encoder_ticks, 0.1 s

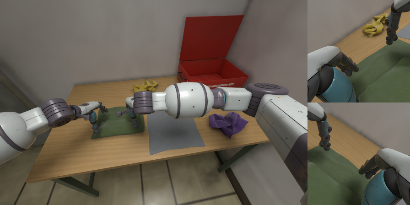R joints 93 38 -87 120 30 -74 81, 655 15 885, 6 11 -99, 99 15 8, 116, tips 21 -10 153, 30 126 155, 6 126 155. L joints 82 62 -74 121 42 -54 54, 665 191 878, 3 -12 -99, -96 26 -6, 116, tips 21 10 153, 30 -126 155, 6 -126 155. Torso joints 460. Base. Head -12 45. Camera 206 -17 1421, 69 -15 -71, -21 -98 0
3103,2485,1055,3418,2387,1211,2969,116,21,-10,153,30,126,155,6,126,155,2986,2754,1201,3421,2532,1435,2666,116,21,10,153,30,-126,155,6,-126,155,460,0,0,2048,1910,2560

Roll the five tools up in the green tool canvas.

3106,2474,1053,3417,2394,1204,2974,116,21,-10,153,30,127,155,6,125,155,2989,2749,1198,3427,2531,1424,2673,116,21,10,153,30,-126,155,6,-126,155,460,0,0,2048,1910,2560
